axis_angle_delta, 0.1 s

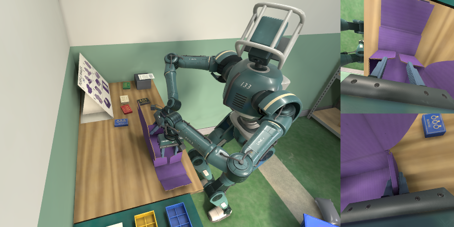R 504 -113 29, 60 2 -80, 2 -100 0, 9. L 472 107 84, 3 -1 -100, 100 0 3, 53. Base. Camera 697 683 832, -27 -73 -63, -95 30 6

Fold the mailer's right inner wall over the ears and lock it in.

right position: 0.3 -0.4 -1.8; rotation: 0.02 -0.99 0.13 1.4; gripper: 0.7
left position: 0.1 0.2 -1.8; rotation: 0.31 0.95 -0.04 1.5; gripper: 5.5
base: 0.0 0.0 0.0
